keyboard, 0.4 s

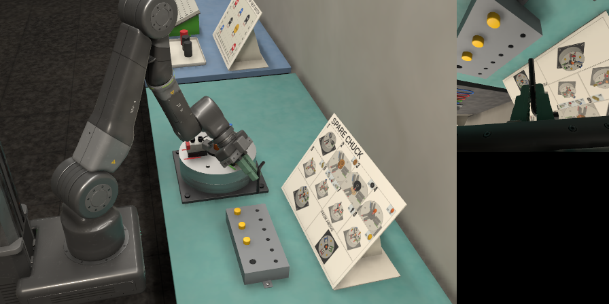R 72 884 1115, 62 71 -33, 50 -3 87, 8. Base. Camera 1051, 0 59 81, 100 0 0

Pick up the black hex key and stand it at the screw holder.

> a1 f38 s8 k1 x8
